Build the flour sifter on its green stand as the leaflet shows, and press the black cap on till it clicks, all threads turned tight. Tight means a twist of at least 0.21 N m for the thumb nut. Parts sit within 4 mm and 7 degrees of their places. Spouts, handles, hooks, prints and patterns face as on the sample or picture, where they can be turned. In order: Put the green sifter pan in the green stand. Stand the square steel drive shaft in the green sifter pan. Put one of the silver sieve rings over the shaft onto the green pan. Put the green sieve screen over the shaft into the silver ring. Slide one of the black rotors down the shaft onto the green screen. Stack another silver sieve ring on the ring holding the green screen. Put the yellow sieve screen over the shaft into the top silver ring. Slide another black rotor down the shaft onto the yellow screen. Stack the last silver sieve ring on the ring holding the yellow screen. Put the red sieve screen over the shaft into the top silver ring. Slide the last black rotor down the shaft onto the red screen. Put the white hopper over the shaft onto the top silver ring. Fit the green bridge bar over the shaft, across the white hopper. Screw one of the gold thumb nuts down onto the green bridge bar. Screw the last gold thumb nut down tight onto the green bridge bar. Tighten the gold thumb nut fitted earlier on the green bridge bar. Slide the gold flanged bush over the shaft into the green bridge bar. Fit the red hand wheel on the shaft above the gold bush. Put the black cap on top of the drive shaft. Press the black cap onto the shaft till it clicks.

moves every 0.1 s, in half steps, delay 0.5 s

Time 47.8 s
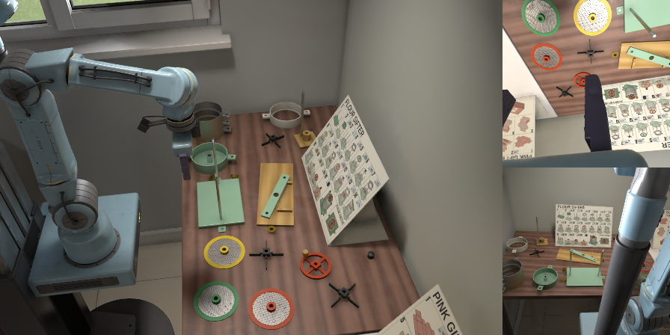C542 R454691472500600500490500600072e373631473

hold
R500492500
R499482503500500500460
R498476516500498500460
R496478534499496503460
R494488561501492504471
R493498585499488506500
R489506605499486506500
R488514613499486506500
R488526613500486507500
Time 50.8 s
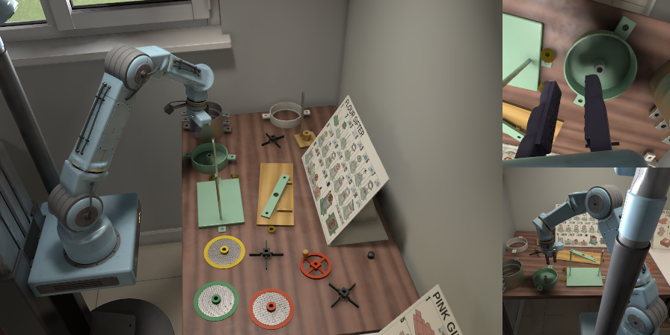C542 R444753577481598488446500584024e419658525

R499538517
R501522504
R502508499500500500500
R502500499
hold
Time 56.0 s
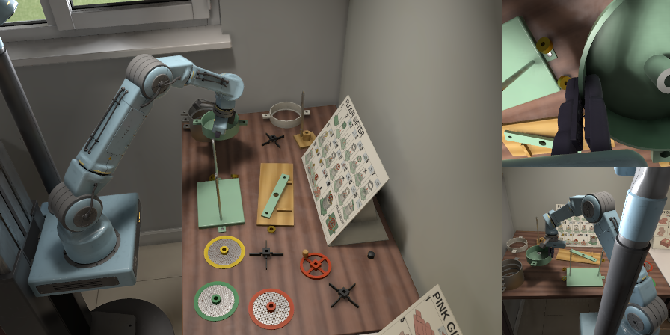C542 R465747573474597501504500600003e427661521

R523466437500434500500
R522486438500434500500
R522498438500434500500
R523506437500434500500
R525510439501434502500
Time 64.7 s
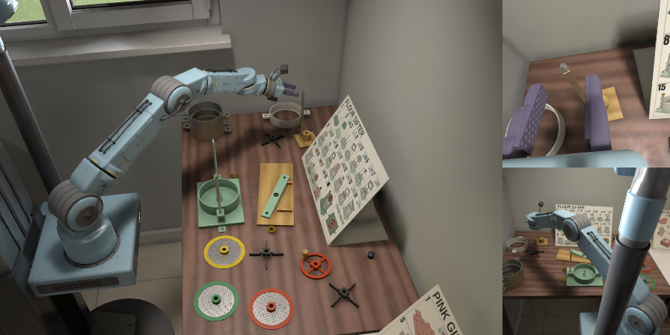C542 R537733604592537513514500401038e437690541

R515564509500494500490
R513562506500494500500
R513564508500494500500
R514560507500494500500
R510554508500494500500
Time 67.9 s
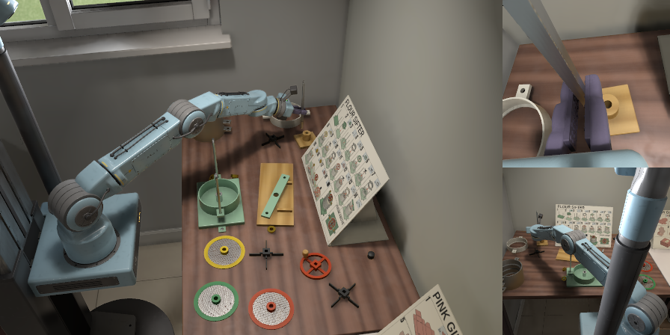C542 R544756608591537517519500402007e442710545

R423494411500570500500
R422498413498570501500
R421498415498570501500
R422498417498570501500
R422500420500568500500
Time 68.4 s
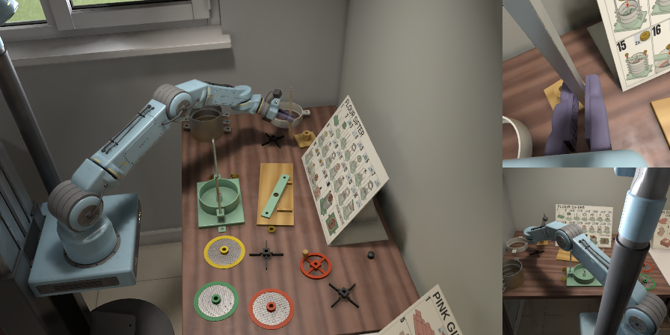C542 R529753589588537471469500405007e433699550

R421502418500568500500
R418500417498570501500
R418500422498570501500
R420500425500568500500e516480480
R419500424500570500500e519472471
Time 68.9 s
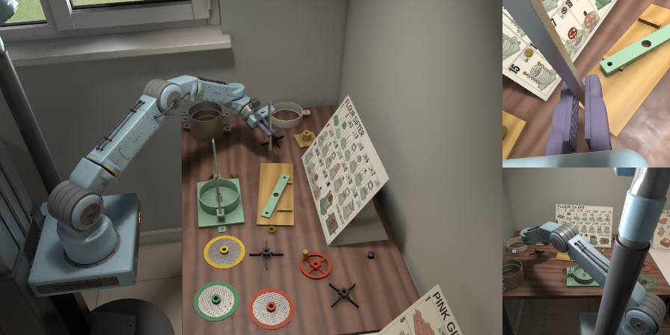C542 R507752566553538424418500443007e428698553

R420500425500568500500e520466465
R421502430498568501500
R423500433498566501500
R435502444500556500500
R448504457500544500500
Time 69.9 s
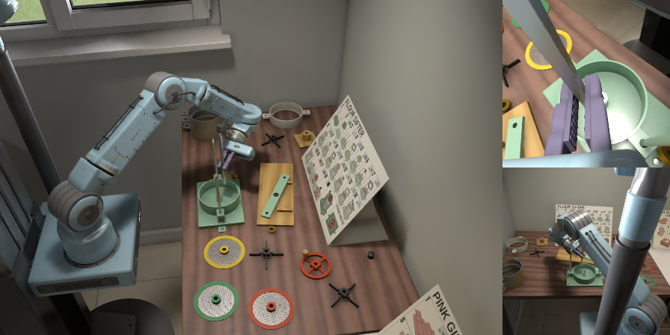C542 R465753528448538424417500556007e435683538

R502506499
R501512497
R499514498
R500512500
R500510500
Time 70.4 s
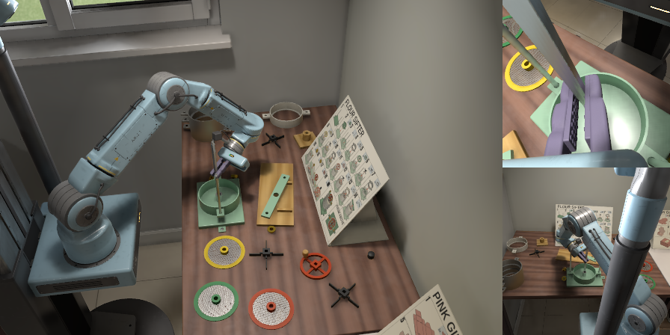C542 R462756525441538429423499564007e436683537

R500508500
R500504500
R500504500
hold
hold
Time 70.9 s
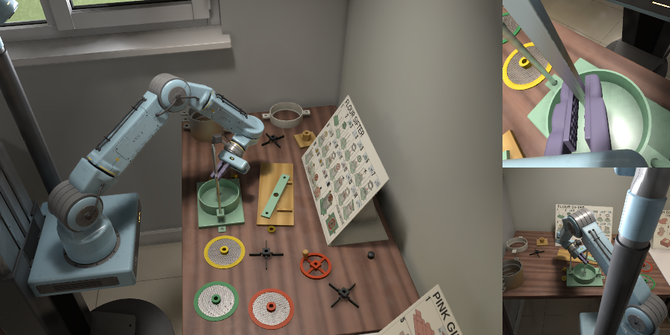C542 R463759525441538429423500564007e437685537

hold
R500506500
R500514500
R500522500
R500526500
R500520500
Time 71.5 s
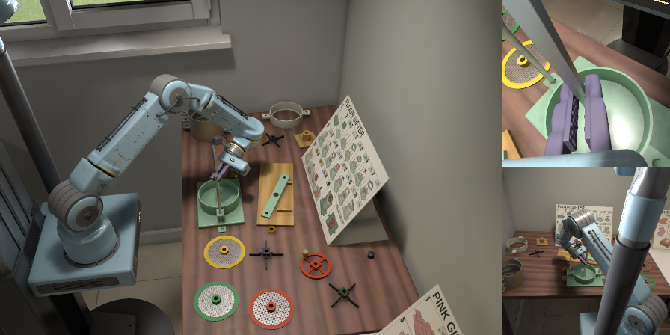C542 R462760524441538429423499564007e438686537

R500512500
R500508500
R501508502
hold
hold
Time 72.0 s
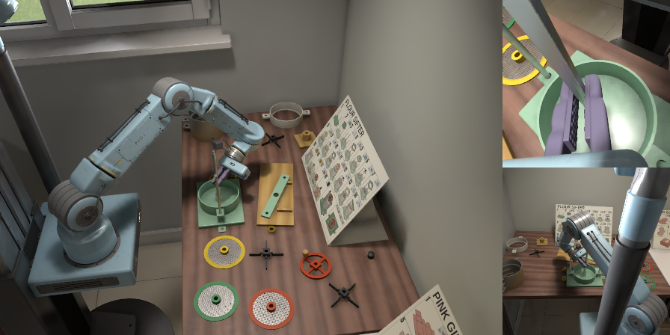C542 R463765524441538429423499564007e439689538

R500504500500500500516
hold
hold
R500498500502500499500
R497496502
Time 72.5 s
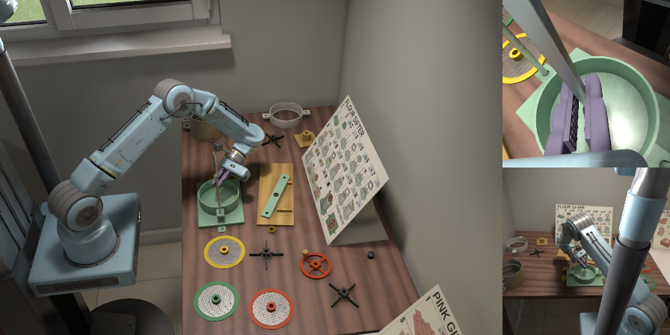C542 R463766525441538429423500564007e440690538

R493490504
R494474506
R498454504
R498428501
R499402498
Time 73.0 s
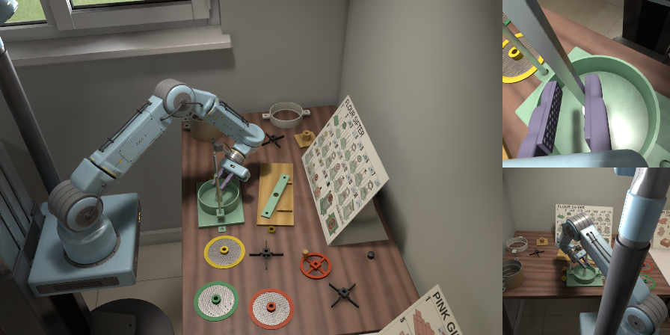C542 R462766525441538429423500564023e439690538

R499386498
R500380500
R499392506503502498500
R498412516511504491500
R496444527520508482500
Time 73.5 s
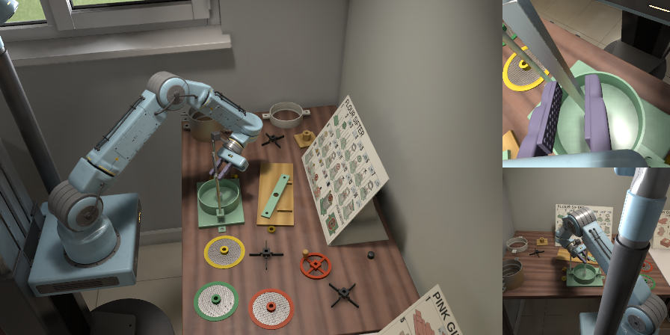C542 R461751525441538429423500564023e435680535

R495474539530512473500e470460479
R494494547536516467500e465462482
R493502555539518461500
R493506559539518458500
R494508568538520456500
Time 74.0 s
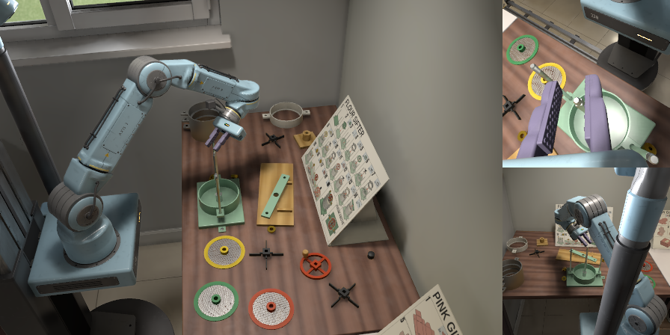C542 R461725529442549435425500567023e426664528

R494508578539524453500
R491504592533530455500
R487502609526536459500
R483504621515540471500
R478506620506542487500e478528557
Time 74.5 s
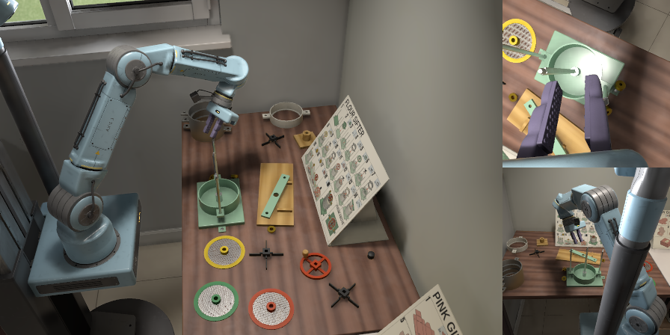C542 R459725544459585467437500578023e414654524

R476522621502542499500
R474538615498540508500
R478556605498536516500
R478572598499534517500
R480584590500532522500
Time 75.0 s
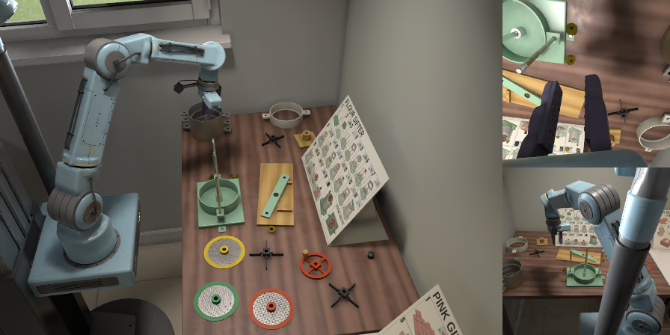C542 R455726573482598494467500594023e402652530

R480588580501528523500
R486582564500522519500
R487572546503516515500
R495554525503508508500
R500534507501504504500e503524512
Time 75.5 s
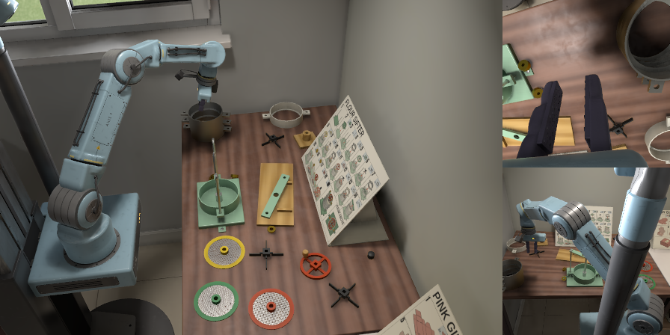C542 R449742602468595501501500600023e408672548

R500518500
hold
hold
hold
R500514500
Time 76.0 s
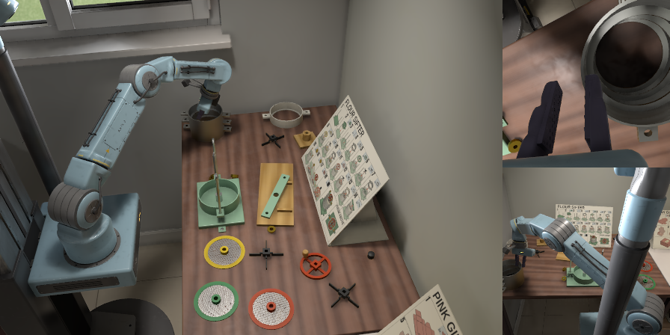C542 R446759613458591506514500599023e413687556

R502528499
R501536497
R501536497
R499530498
R499522496
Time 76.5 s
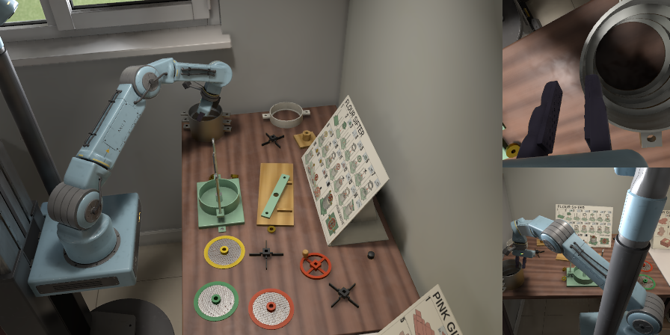C542 R446761613458591506514500599023e413688557

R499510496
hold
hold
R500500500500500500477
hold
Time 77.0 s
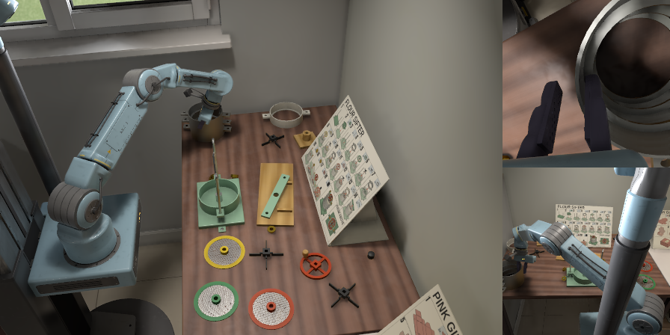C542 R446769613458590506514500599023e414691558

hold
hold
hold
hold
hold
hold
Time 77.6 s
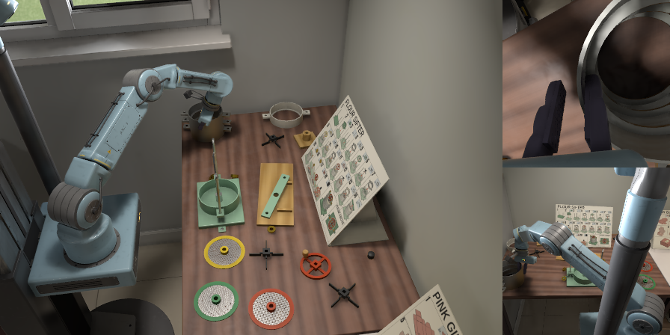C542 R446770612458590506514500599009e414691558

R501486502
R502468499
R504444488502494499500
R510430475502484499500
R519422449500470500500
R527422428500456500500
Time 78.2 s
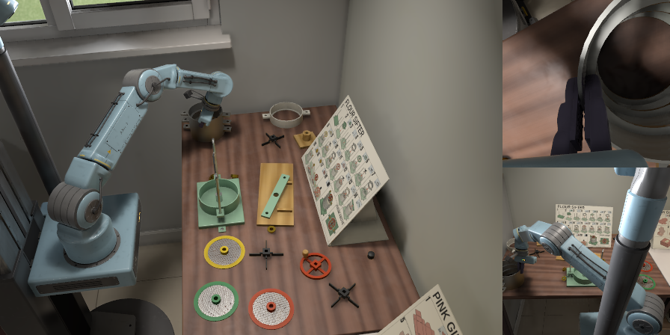C542 R446770612458590506514500599003e414691558

R533422412500448500500
R536418405500444500500
R538418404498442501500e509452451
R538420401498440501500e504452452
R542430396500438500500
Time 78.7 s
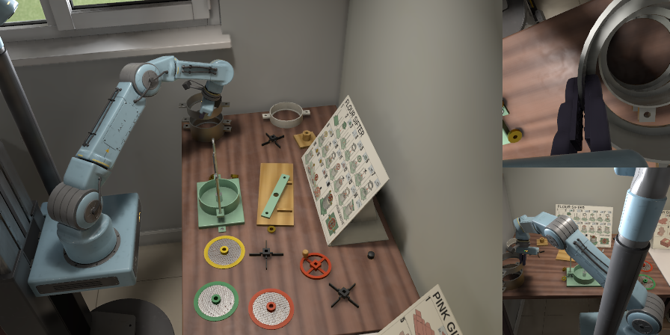C542 R449752604458591499497499600003e415679550

R545442390500434500500
R547460386498432501500
R547476388498432501500
R548492387500430500500
R547502388500432500500
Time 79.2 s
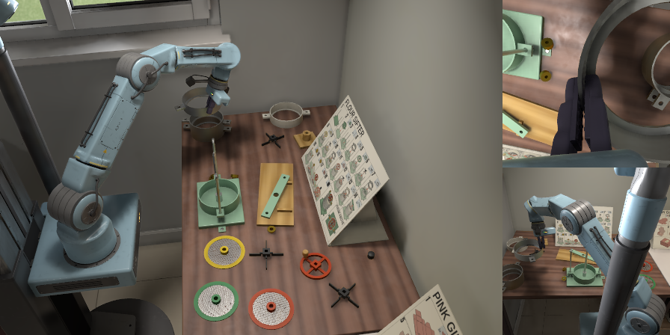C542 R459731578465591478446499584003e418665536

R545506397500436500500
R543508408500442500500
R531514427500454500500
R521520451500470500500
R511526476500484500500
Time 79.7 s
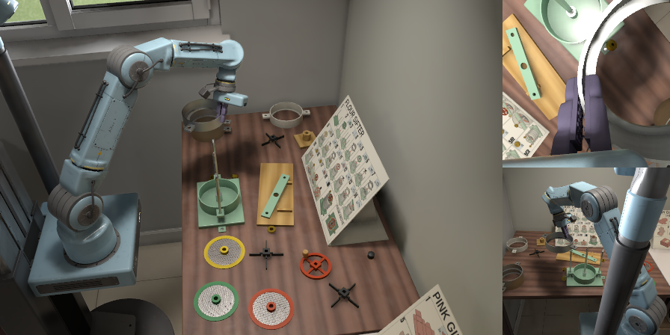C542 R472723546485591461406500534003e416653520

R505528490
R501518497
R500506500500500500500
hold
hold
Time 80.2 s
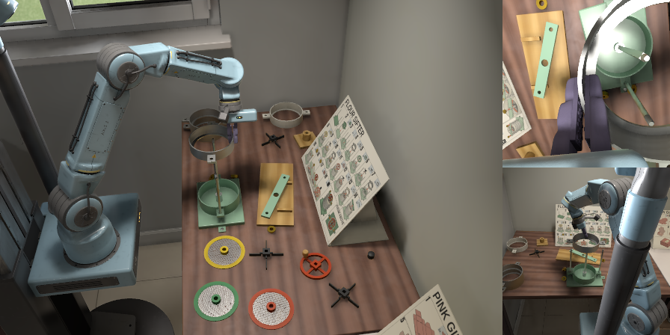C542 R481727527503591458400500492003e416648511

R500510500e498504508
R500520500
R500524500
R500522500500500500500
R500516500
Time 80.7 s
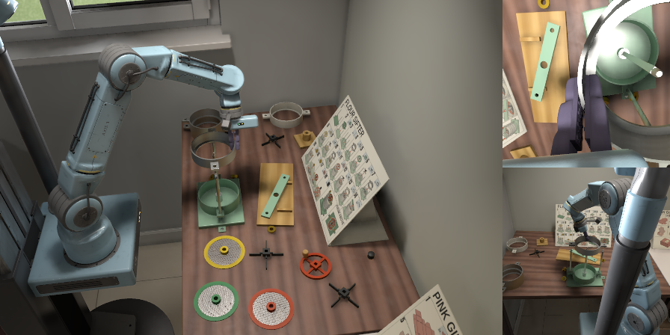C542 R481731526504591458400500491003e416648511

R500510500
R500506500
R500506500
hold
R498502501
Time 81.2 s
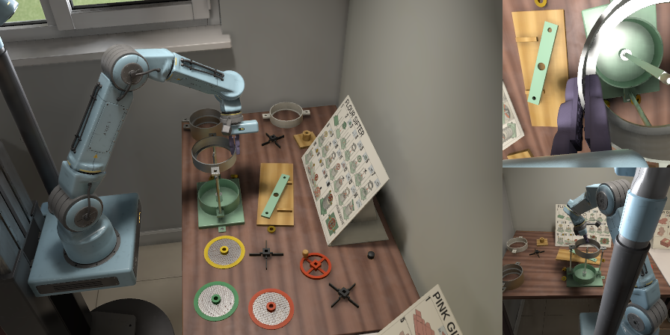C542 R481736526504591458400500491003e417650513

hold
hold
R500500500
hold
R500502500
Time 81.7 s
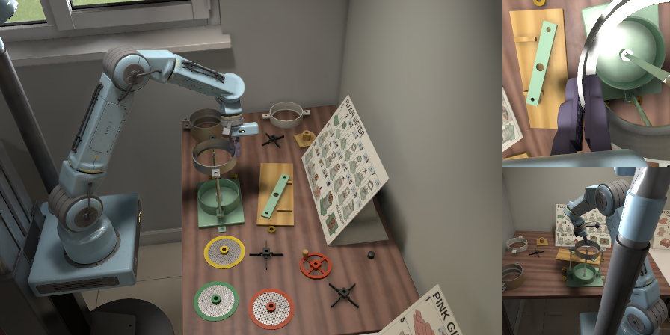C542 R481738526504591458400500491003e418650513

R500510500
R500524500
R500538500
R500548500
R500554500
R500554500
R500554500
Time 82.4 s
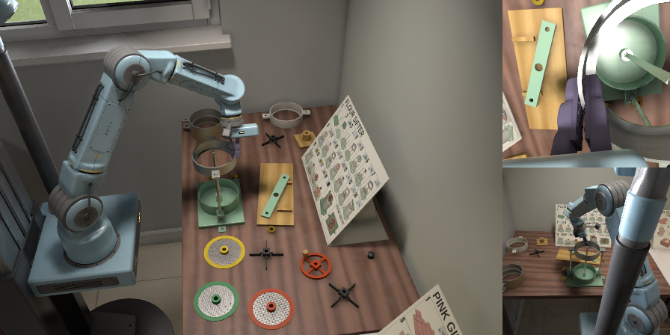C542 R481740526504591458400500491003e419651514

R500554500
R500554500
R500552500
R502550499
R502546499
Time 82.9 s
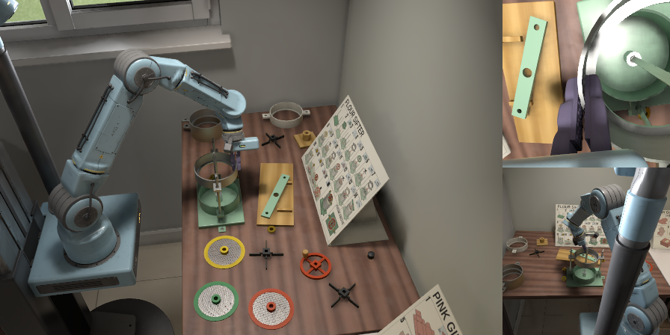C542 R481755526504591458400500491003e424657518

R500534500
R498518501
R499512498499500498500
R500508500
hold
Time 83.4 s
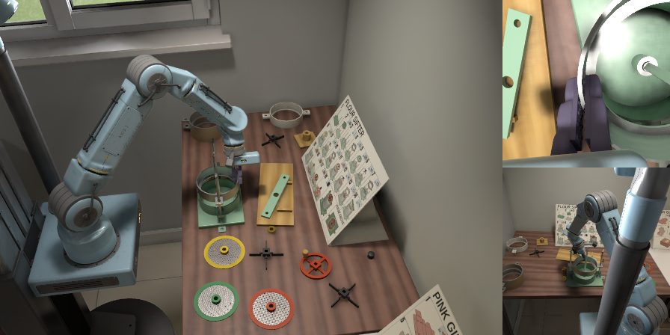C542 R481769526504591458400500491003e430664523

R500500500
hold
hold
R500500500500500500510
R500500500500500500507
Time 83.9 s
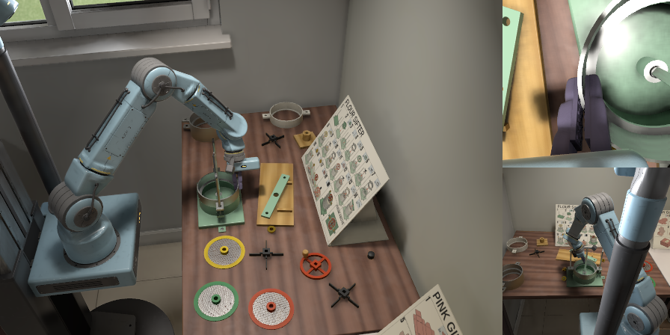C542 R481773526505590458400501491003e431666524

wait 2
R499494498
R497484499
R496466498
R497442495
R495426482498504501527
R492414458497510499500
